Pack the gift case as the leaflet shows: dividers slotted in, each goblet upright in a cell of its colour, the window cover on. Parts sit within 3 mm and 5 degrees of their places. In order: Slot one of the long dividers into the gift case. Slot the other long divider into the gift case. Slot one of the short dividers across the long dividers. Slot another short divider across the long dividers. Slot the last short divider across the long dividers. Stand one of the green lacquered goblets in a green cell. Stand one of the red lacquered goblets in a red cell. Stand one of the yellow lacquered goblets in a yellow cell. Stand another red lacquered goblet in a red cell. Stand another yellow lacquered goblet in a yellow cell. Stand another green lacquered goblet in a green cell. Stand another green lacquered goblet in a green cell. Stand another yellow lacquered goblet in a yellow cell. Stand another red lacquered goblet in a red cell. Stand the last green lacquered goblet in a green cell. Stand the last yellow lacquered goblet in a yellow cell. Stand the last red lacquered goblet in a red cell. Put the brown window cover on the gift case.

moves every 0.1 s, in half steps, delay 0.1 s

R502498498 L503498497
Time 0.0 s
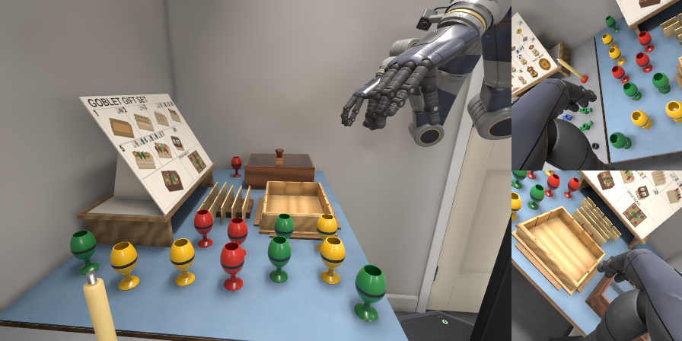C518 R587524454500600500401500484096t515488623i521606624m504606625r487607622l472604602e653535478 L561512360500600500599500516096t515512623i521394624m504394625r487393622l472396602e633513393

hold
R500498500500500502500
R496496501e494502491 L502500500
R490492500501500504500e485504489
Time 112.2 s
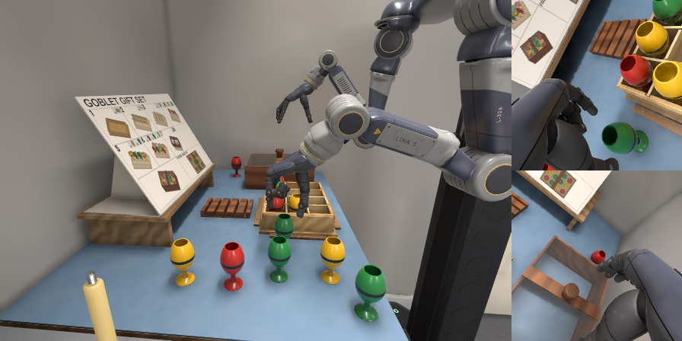C518 R538527500500600500400500510096t515488623i521606624m504606625r487607622l472604602e603539483 L516563384492599489581500441040t515491624i515415625m506457574r490460566l479461559e611540372

L502522500t500496500i500505500
L502542502t500496500i500505500
L502548502t500496500i500505500
L502542500500498502500t500497500i500505500
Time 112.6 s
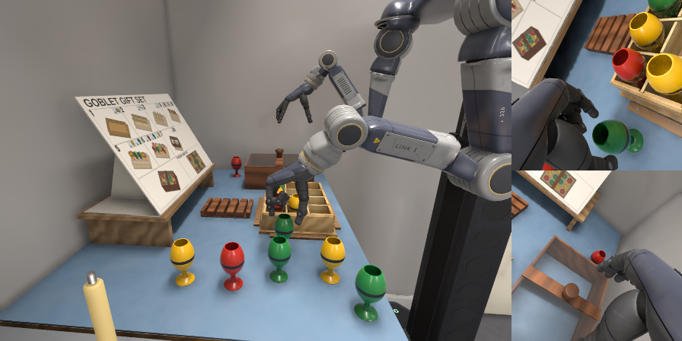C518 R538527500500600500400500510096t515488623i521606624m504606625r487607622l472604602e603539483 L516570384492599489581500441034t515488624i515421625m506457574r490460566l479461559e613539371

L502526500t500497500i500505500
Lt500496500i500505500
Lt500496500i500505500
Lt501500500i500501500
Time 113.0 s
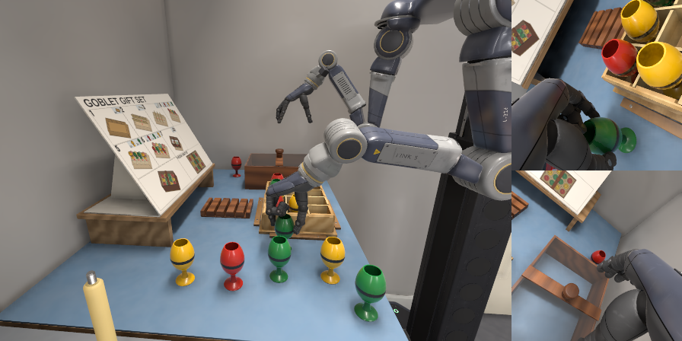C518 R538527500500600500400500510096t515488623i521606624m504606625r487607622l472604602e603539483 L516574384491599489581500442028t515484625i515426625m507457574r490460566l479461559e615539371

Lt501496499i501505499m500500499
L502494498t501491499i502509499m500500497r500500497l500500498
L502470500t500488498i501511498l501500497
L503442506500502500500m500500497r500500497
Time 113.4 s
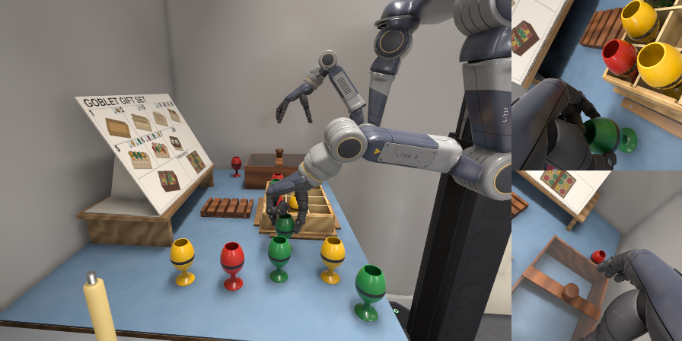C518 R538527500500600500400500510096t515488623i521606624m504606625r487607622l472604602e603539483 L516573384492599489581500442026t515483624i516428626m507457572r490460564l478461558e615539371

L506424516500504500500t501487498i501512497m500500497r500500497l501499498
L511420525500504500500m500500497l501500498
L516426537500506500500m500500497r500500497l500500498
L519434546500510498500
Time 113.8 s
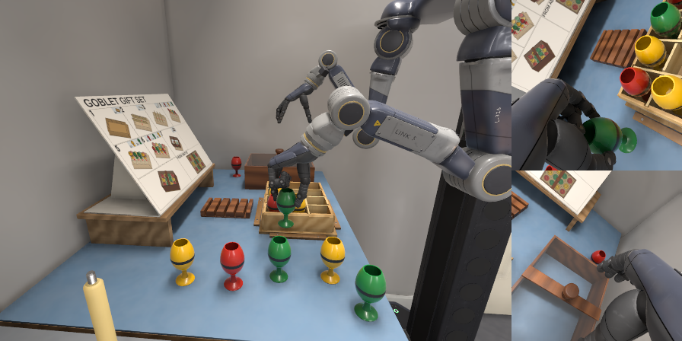C518 R538527500500600500400500510096t515488623i521606624m504606625r487607622l472604602e603539483 L517557388491599489580501440026t515483624i515428625m507457568r490460561l479460555e610540371

L522444560500512498500m500500497r500499497l500500498
L525456572500514500500
L530466581500516500500m500500497r500499498l500499498
L533476585500518500500
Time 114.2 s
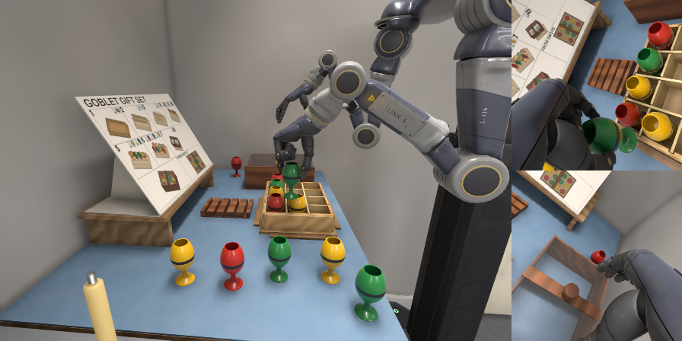C518 R538528500500600500400500510096t515488623i521606624m504606625r487607622l472604602e603539483 L522546402490599489574500432026t515483624i515428625m507456565r490459558l479460553e604540371

L530492579500516500500
L525510570502514500500m500499499r499499499l500499499
L522530554502510500500
L516544537500508500500
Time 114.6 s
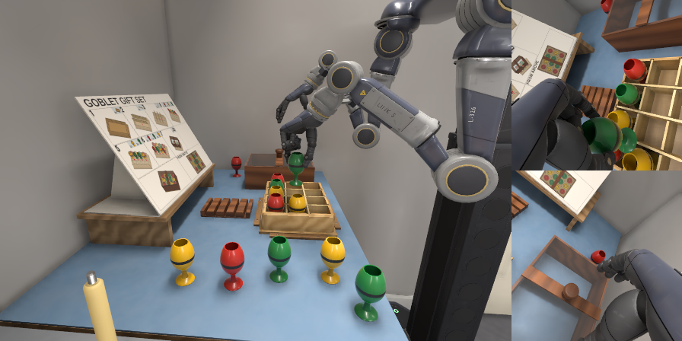C518 R538528500500600500400500510096t515488623i521606624m504606625r487607622l472604602e603539483 L528546419489599491566500424026t515483624i515428625m507456563r490458556l478459551e601540371

L510550521
L507550509502502500500
L504530502
L502510500
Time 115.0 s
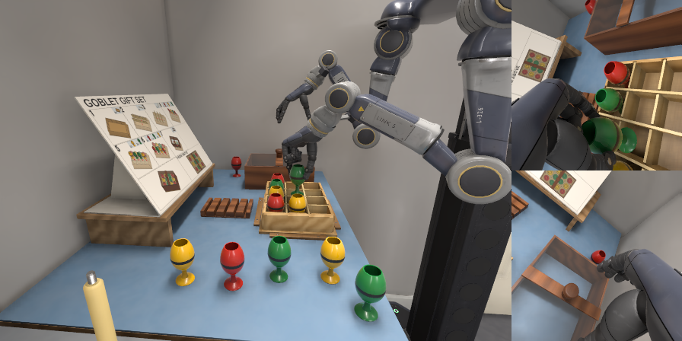C518 R538527500500600500400500510096t515488623i521606624m504606625r487607622l472604602e603539483 L530557424490599491563500423026t515483624i515428625m507455563r490458556l478458551e606540369

hold
hold
L500520500500500502500t500489498i501511498m500499500r500499499
L500544502498500502500t500491499i501509499
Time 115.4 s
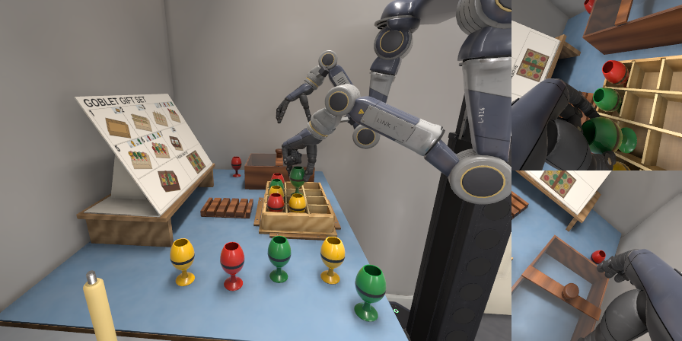C518 R538528500500600500400500510096t515488623i521606624m504606625r487607622l472604602e603539483 L529557424489599491563500423026t515483624i515428625m507455563r490458556l478458551e607540368

L500558500t500492499i501508499r500499500
L500558500t501493499i501507499m500500501r500500501
L502546498m500501502l501500501
L502530500t501494500i501506499r500501502
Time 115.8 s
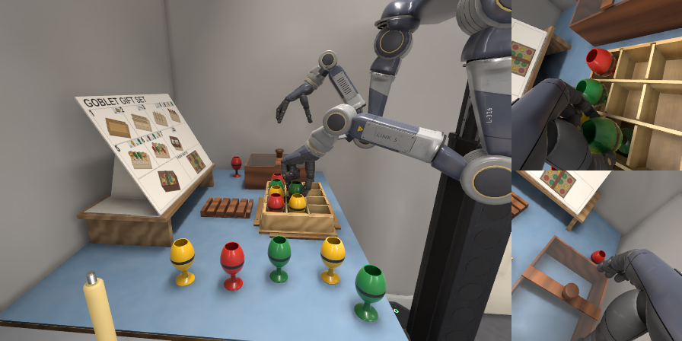C518 R538527500500600500400500510096t515488623i521606624m504606625r487607622l472604602e603539483 L529570424489599490563500423027t515483624i515428625m507455563r490457556l478458551e611539367

L502514500m500501502l501501502
Lr500501502
Li500505499m500500502
Lt500494499r500500501l500500501
Lt500496500i500503500
Lt500499500i500501500m500500499
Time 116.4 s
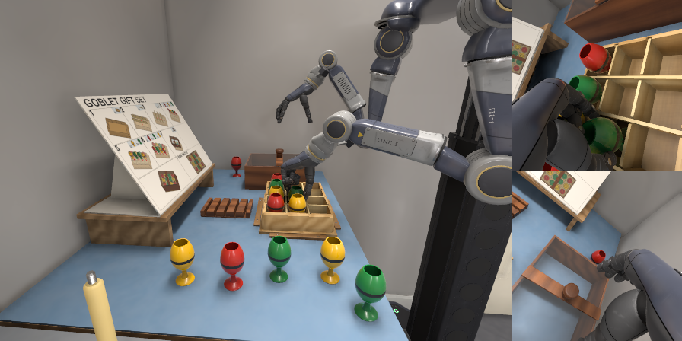C518 R538528500500600500400500510096t515488623i521606624m504606625r487607622l472604602e603539483 L529572424488599490563500423028t514484625i515427625m507456567r490458559l478459554e612539367

L502498498t500501500i501500500r500500499l500500499
Lt501502500i501498500
L502492500t500503500i500497500
L502472500t500504500i500496500
L500452498t500507500i500490500m500501504r500500502l501501502
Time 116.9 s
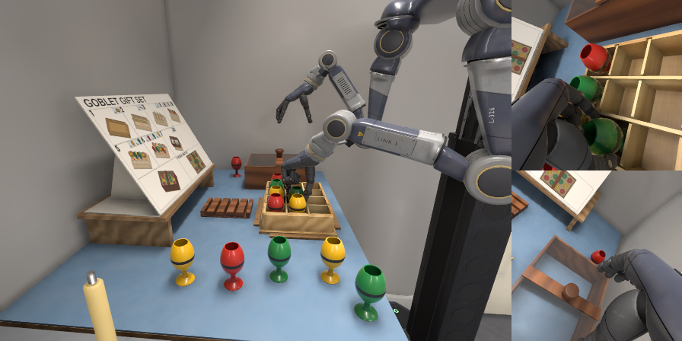C518 R538528500500600500400500510096t515488623i521606624m504606625r487607622l472604602e603539483 L529571424489599490563500423031t515487625i515425625m507456566r490458558l478459553e612539367

L499436494500498500500t500504500m500500506r500500504l501501504
L496430484500494500500m500500506l500500503
L490448459500486500500m500500504r500500503l500500503
L483474433500478500500
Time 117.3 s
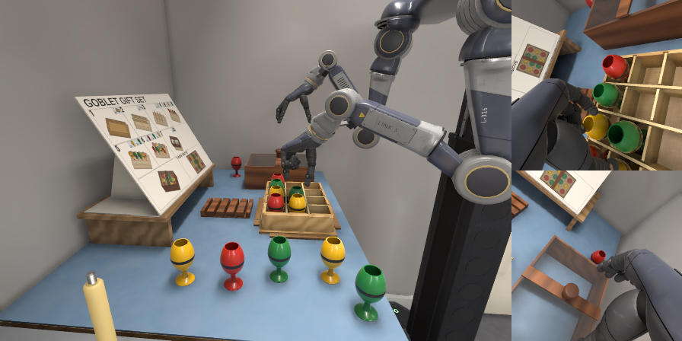C518 R538528500500600500400500510096t515488623i521606624m504606625r487607622l472604602e603539483 L528558422488599490566500425040t515491625i515416625m507456572r490458562l478460556e608540368

L477490412500470500500r500500502l500500502
L472496398500464500500m500500501r500500502
L471496392500462500500
L469496393500462500500r500501501
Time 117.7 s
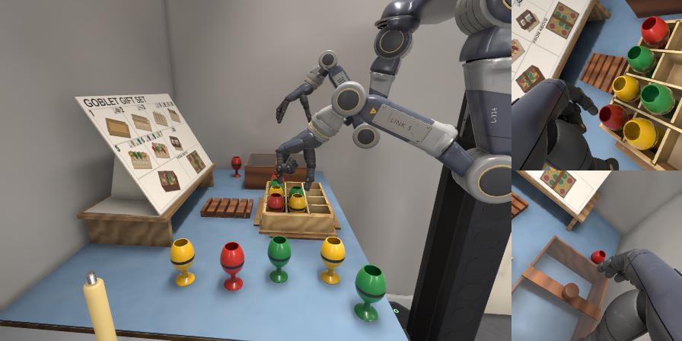C518 R538527500500600500400500510096t515488623i521606624m504606625r487607622l472604602e603539483 L522556402491599488582500442040t515492625i515416625m507457574r490459565l478460559e611539369

L469498393500462500500r500501501l501501501
L469498393500462500500
L471496394500462500500
L472498398500462500500
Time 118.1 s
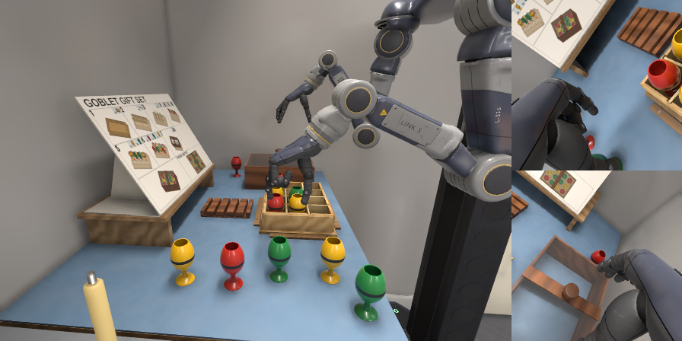C518 R538528500500600500400500510096t515488623i521606624m504606625r487607622l472604602e603539483 L516555378495599487595500468040t515492625i515416625m507457574r490460566l479461560e611540371

L475506414500468500500
L483520435498478500500
L492536463498488500500
L498544484500494500500
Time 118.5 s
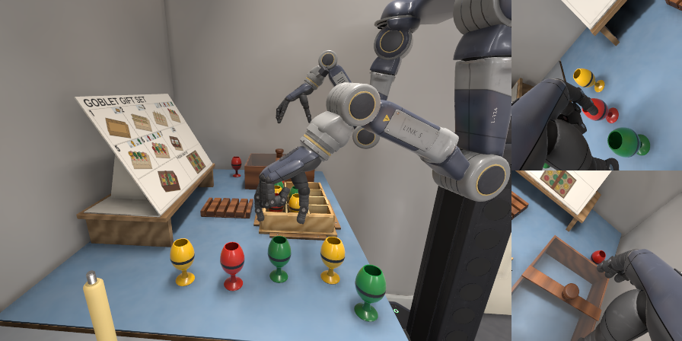C518 R538527500500600500400500510096t515488623i521606624m504606625r487607622l472604602e603539483 L511558361498599486599500488040t515492625i515416625m507457574r490460566l479461560e606540373

L502530496
L502510500
hold
hold
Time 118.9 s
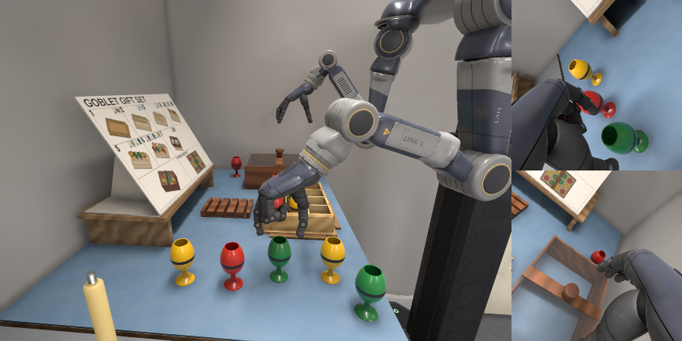C518 R538527500500600500400500510096t515488623i521606624m504606625r487607622l472604602e603539483 L511564360499599487600500490040t515492625i515416625m507457574r490460566l479461560e608540373

L502520502498500500500t501496500i500505500
L502542502
L502550502t500496500i500505500
L502542500t500497500i500505500
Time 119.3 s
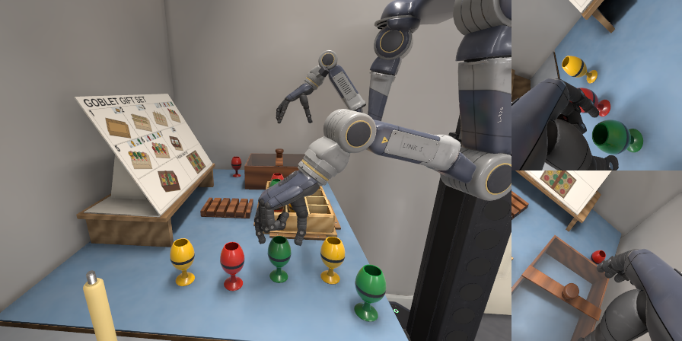C518 R538527500500600500400500510096t515488623i521606624m504606625r487607622l472604602e603539483 L511569361499599486600500490035t515488625i515420625m507457574r490460566l479461560e610540373

L502526500t500497500i500505500
Lt500496500i500505500
Lt500496500i500505500
Lt500496500i500505500
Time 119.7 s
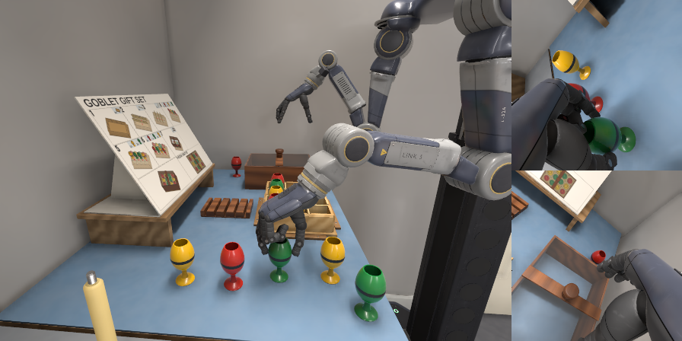C518 R538527500500600500400500510096t515488623i521606624m504606625r487607622l472604602e603539483 L511574361499599486599500490028t515484625i515426626m507457574r490460566l479461560e612539372

Lt500499500i500502500
L502494500t500494499i500506499m500500499r500500499l500500499
L502470502500502500500t501489498i501510498m500500497r500500497l500500497
L503444508500504500500t500488498i501511497l501500497
L508430521500506502500t500487498i501513497m500500497r500500497l501499497
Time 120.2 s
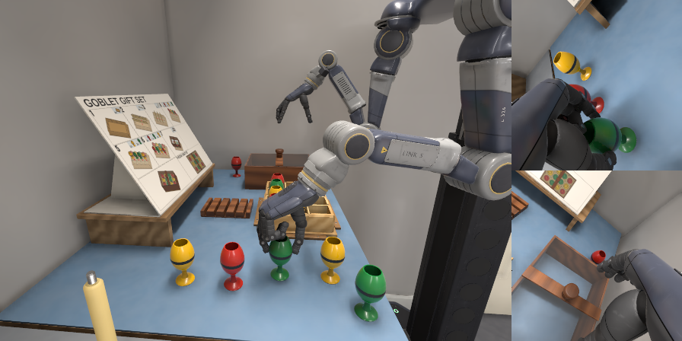C518 R538527500500600500400500510096t515488623i521606624m504606625r487607622l472604602e603539483 L511572361499599486599500489026t515483624i515427626m507457573r490460565l479461558e611539372

L512428537500510500500m500500497r500500497l501499497
L515434551500514500500t501487498m500500497r500500497
L518442560500518500500m500500497r500500497l500500498
L521452572500522500500
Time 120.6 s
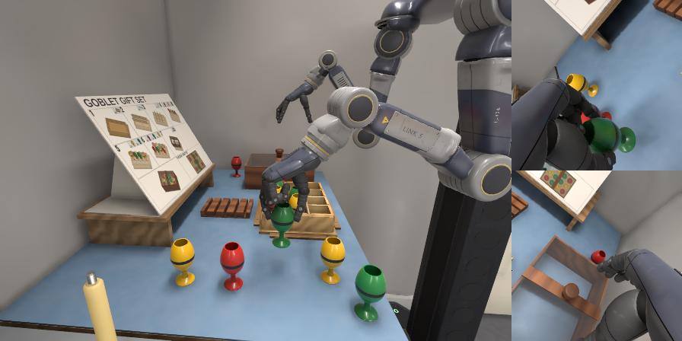C518 R538527500500600500400500510096t515488623i521606624m504606625r487607622l472604602e603539483 L513557368497599486598501482025t515483624i514428625m507456569r490460561l479460555e608540372

L522458582500524500500m500500497r500499497l500500498
L525464590500526498500
L528470596500528498500m500500497l500499498
L528476600502528500500m500499498r499499499
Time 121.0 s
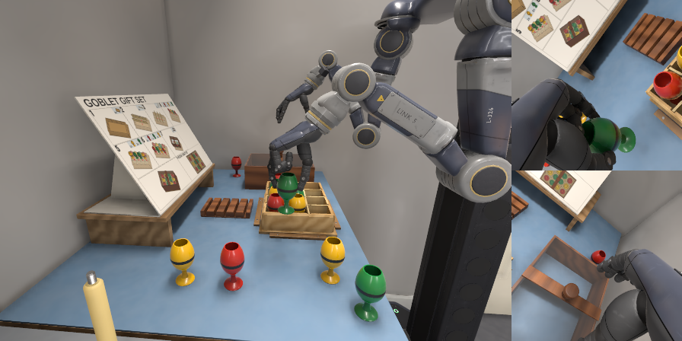C518 R538527500500600500400500510096t515488623i521606624m504606625r487607622l472604602e603539483 L517548386495599486594500465025t515483624i514428625m507456565r491459557l479460552e606540371

L528480602502530500500
L528484602502530500500
L530488601500530500500m500499499r500499499l500499500
L528494598500530500500
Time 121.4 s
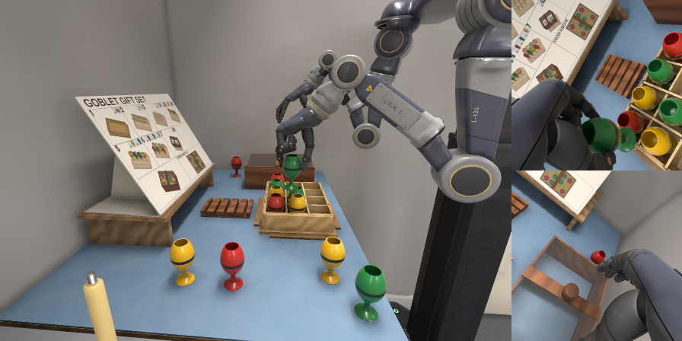C518 R538527500500600500400500510096t515488623i521606624m504606625r487607622l472604602e603539483 L523543408492599488584500445026t515483624i514428625m507456563r490458557l478459551e601540371

L528504594502528500500
L524514582502524500500
L521524568502520500500
L515534553502516500500
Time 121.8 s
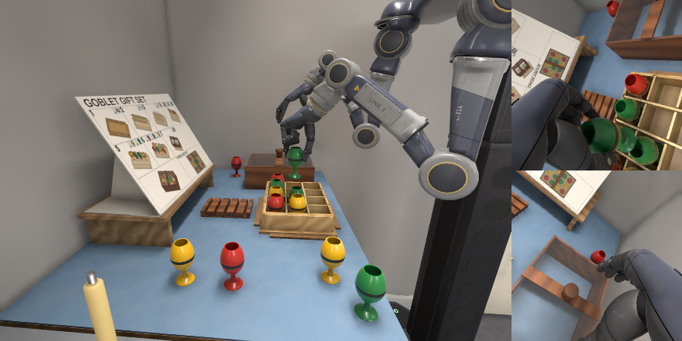C518 R538528500500600500400500510096t515488623i521606624m504606625r487607622l472604602e603539483 L528544429490599489571500429026t515483624i514428625m507455562r490457556l478458551e595540373

L512542537500512500500
L508548521500508500500
L505546512
L504528504
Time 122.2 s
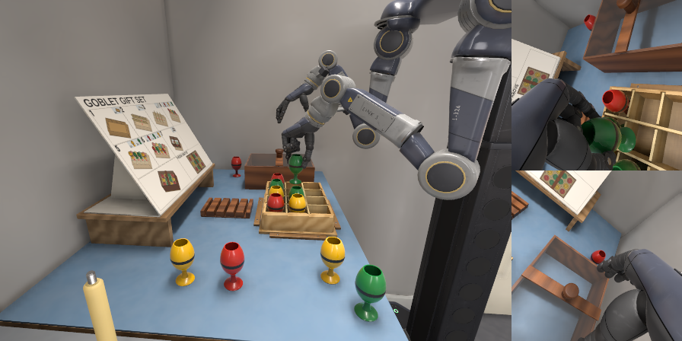C518 R538528500500600500400500510096t515488623i521606624m504606625r487607622l472604602e603539483 L530553438489599490564499423026t515483624i514428625m507455562r490457556l478458551e597540372

L502508500
L502500498t500488498
hold
hold
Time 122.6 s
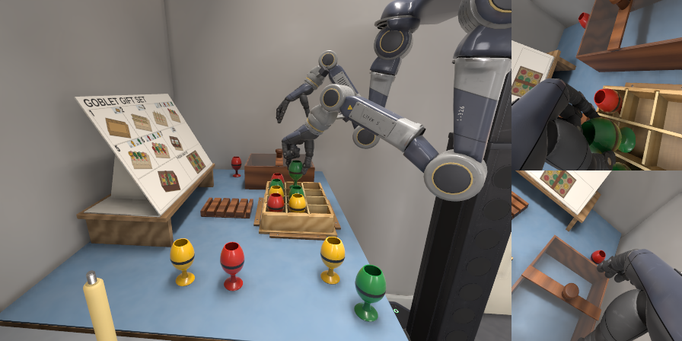C518 R538528500500600500400500510096t515488623i521606624m504606625r487607622l472604602e603539483 L531557439489599491563500423026t515483624i514428625m507455562r490457556l478458551e599540371

hold
hold
L502498498
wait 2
L502522500t500489498i502511498
L502546500498500500500t500490499i502510499
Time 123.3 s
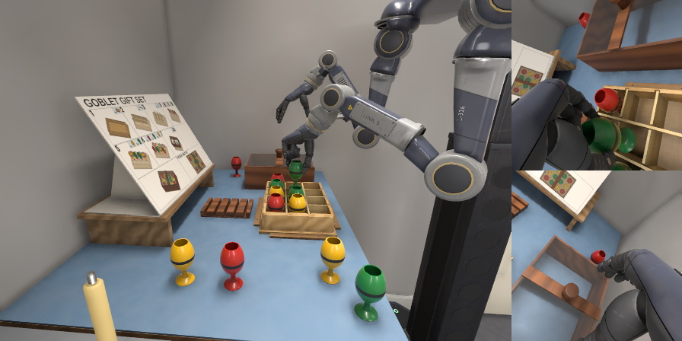C518 R538528500500600500400500510096t515488623i521606624m504606625r487607622l472604602e603539483 L531557438489599491563500423026t514483624i514428625m507455562r490457556l478458551e599540371

L502560500t500492499i502508499
L502560500t500493499i501508499m500501501r500500501
L502548500i500507499m500501502l501500501
L502530498t500494499m500501502r500500502l501501502
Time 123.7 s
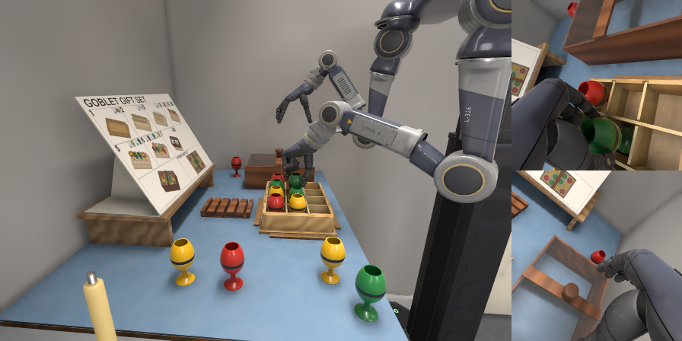C518 R538528500500600500400500510096t515488623i521606624m504606625r487607622l472604602e603539483 L531569439489599490563499423027t514483624i516428626m507455563r490457556l478458551e603540369

L502514498i501506499m500500502
Lt501494500m500500502r500501502
Li501505499m500500502l500500501
hold
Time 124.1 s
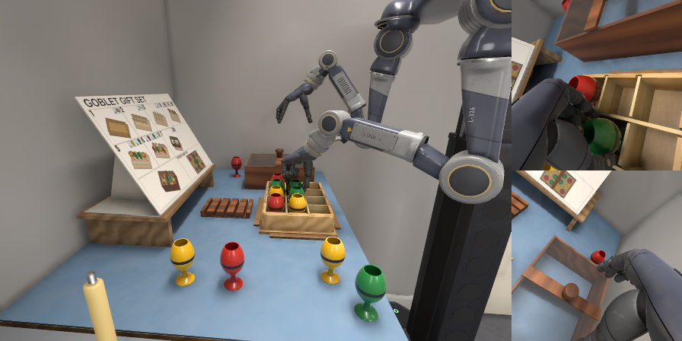C518 R538527500500600500400500510096t515488623i521606624m504606625r487607622l472604602e603539483 L531573438489599490563499423027t514484624i515428625m507456565r490458559l479459553e604540369

Lt501495500i500504500
L502500500t500499500i500501500
L502498500t500501500i500499500m500500499l500500499
Lt500502500i500498500
L502492500t500503500i500497500
L502472500t500504500i500496500
L502450498t501507500i500490500m500501504r500500502l501501502
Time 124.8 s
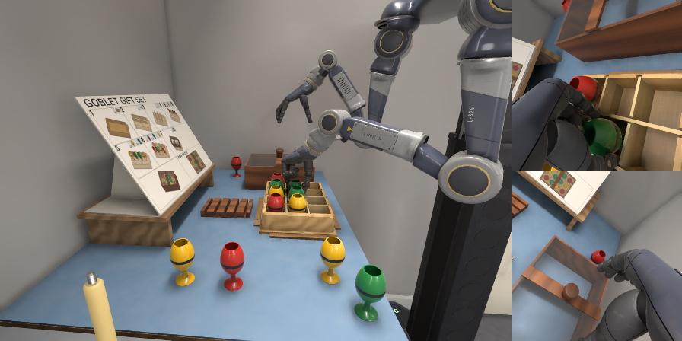C518 R538528500500600500400500510096t515488623i521606624m504606625r487607622l472604602e603539483 L531571438489599490563499423031t514487625i515425626m507456566r490459559l478459553e604540369

L501434492500498500500t501504500m500500506l501501504
L502432482500494500500m500500506
L504450457500486500500m500500504r500500502l500500503
L505474429500478500500
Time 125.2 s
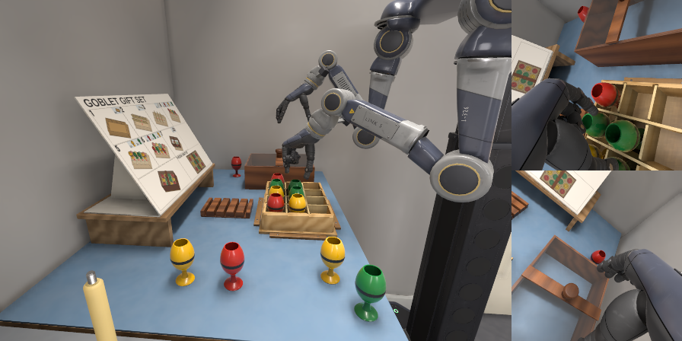C518 R538528500500600500400500510096t515488623i521606624m504606625r487607622l472604602e603539483 L531558436489599490566500425040t514491625i515416626m507456572r490459562l479460556e601540370

L508488405500470500500m500500502r500500502l500500502
L509494391500464500500r500500502
L509498389500462500500
L509498389500462500500r500501502l500501501
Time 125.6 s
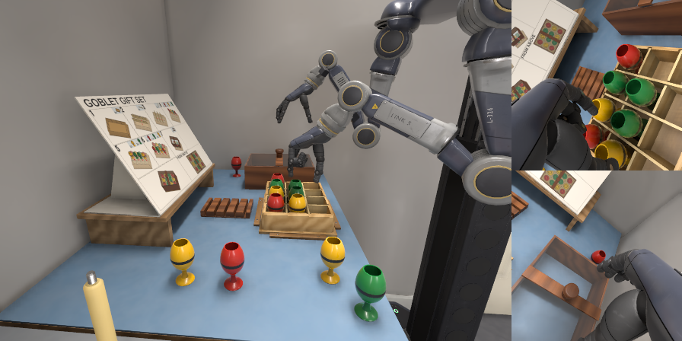C518 R538527500500600500400500510096t515488623i521606624m504606625r487607622l472604602e603539483 L532556415492599488582500442040t515491625i515416626m507456574r490459564l479460559e612539366

L509498389500464500500
L509498387500464500500
L509496387500462500500
L509496389498462500500
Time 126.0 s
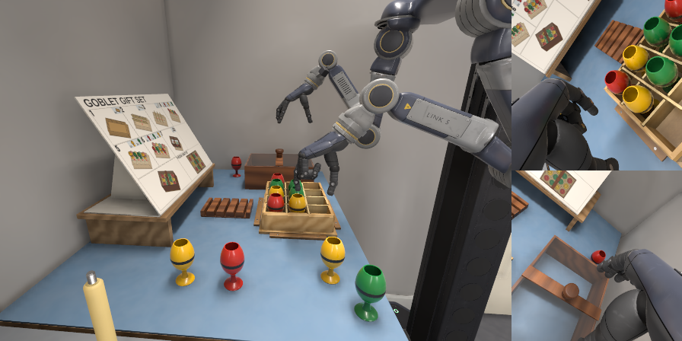C518 R538528500500600500400500510096t515488623i521606624m504606625r487607622l472604602e602539483 L534555390496599487595500467040t515491625i515416626m507456574r490460566l478461560e626535365

L509498389498464500500
L509500391500464500500
L509508409500470500500
L507518431500478500500
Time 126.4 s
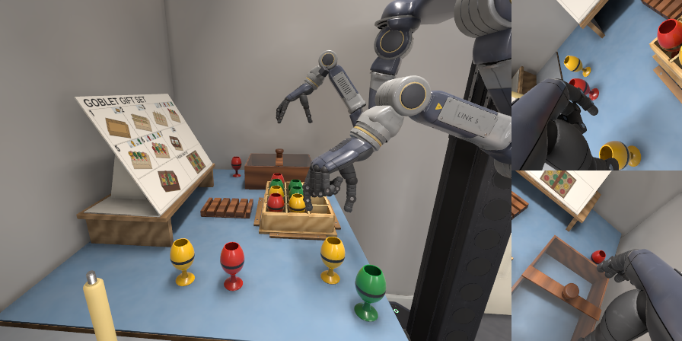C518 R538527500500600500400500510096t515488623i521606624m504606625r487607622l472604602e602539483 L536555366499599487600500494040t515491625i515416626m507456574r490460566l478461560e634533369

L504536461500486500500
L502544484
L504532496
hold
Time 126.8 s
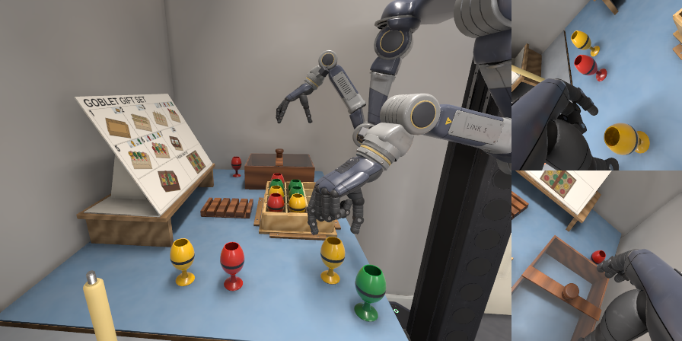C518 R538527500500600500400500510096t515488623i521606624m504606625r487607622l472604602e602539483 L537563359501599487600499503040t515491625i515416626m507456574r490460566l478461560e636531371

hold
hold
hold
L502522500t501497500i500503500
L502542502498498500500i500504500
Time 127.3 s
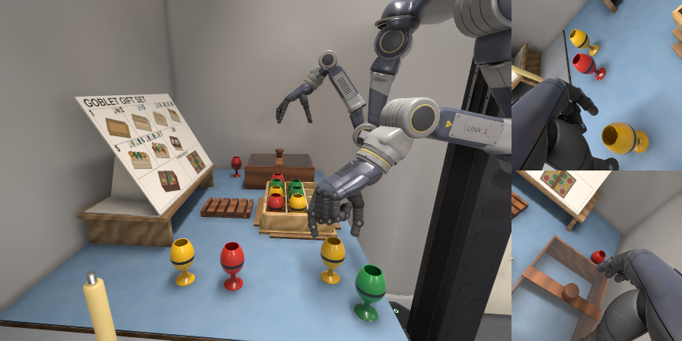C518 R538527500500600500400500510096t515488623i521606624m504606625r487607622l472604602e602539483 L536564359500599486600500503040t515491625i515416626m507456574r490460566l478461560e637531371

L502548502t500496500i500504500
L500542500t500497500i500504500
L502526498t500497500i500505500
L502508500t500497500i500505500
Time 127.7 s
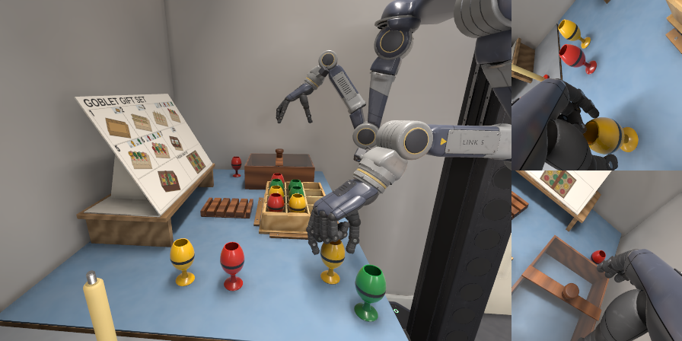C518 R538527500500600500400500510096t515488623i521606624m504606625r487607622l472604602e602539483 L536574359501599486600500504033t515487625i515421626m507456574r490460566l478461560e639530371

Lt500496500i500506500
Lt500496500i500506500
Lt500496500i500506500
L502494500t500497499i500504499
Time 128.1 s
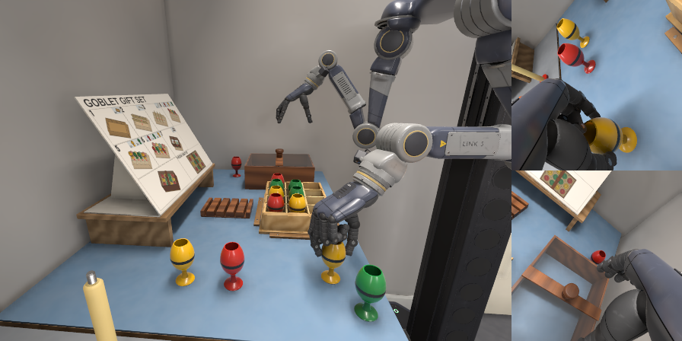C518 R538527500500600500400500510096t515488623i521606624m504606625r487607622l472604602e602539483 L536574359501599486600500504028t515484625i515427626m507456574r490460566l478461560e639530371

L502472504500502502500t501493499i501507498m500500498r500500498l501499498
L501446510t501488498i502511497m500500497r500500497
L500430524500506500500i501511498m500500497r500500497l501499497
L500426538500512500500t501487498i501511498m500500497r500500497
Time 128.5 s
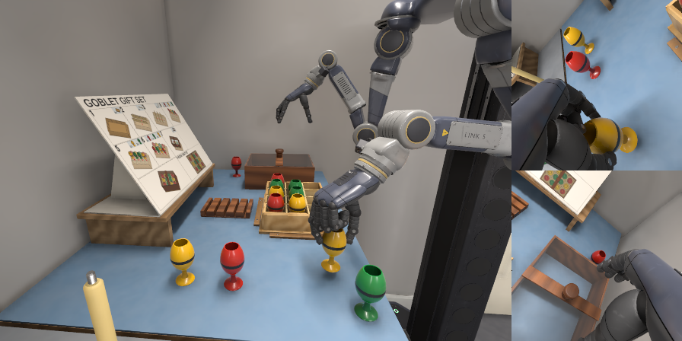C518 R538527500500600500400500510096t515488623i521606624m504606625r487607622l472604602e602539483 L536566361500599486600501502026t515484624i516428625m507456572r490460563l479460558e639530371

L499434554500516500500m500500497r500500497l500500498
L499444566500518498500m500500497r500500497l500500498
L498452579500522500500m500500497r500500497l500500498
L497458591500526500500
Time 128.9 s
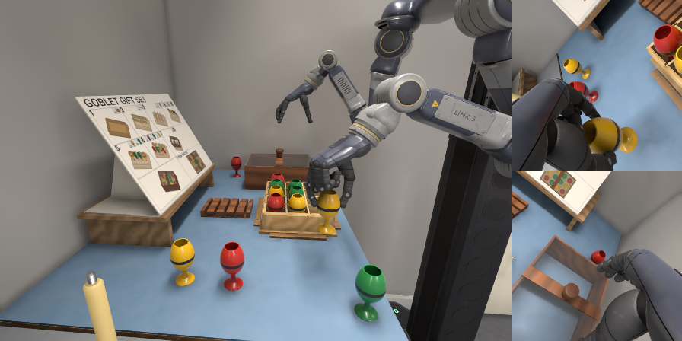C518 R538527500500600500400500510096t515488623i521606624m504606625r487607622l472604602e602539483 L536553374498599485599500490026t515483624i515428625m507456568r490460560l479460555e633533368

L498466599500528500500m500500497r500499497l500499498
L498474601502530500500
L498480601502530500500m500500497l500499498
L498482603500530500500m500499498r499499499
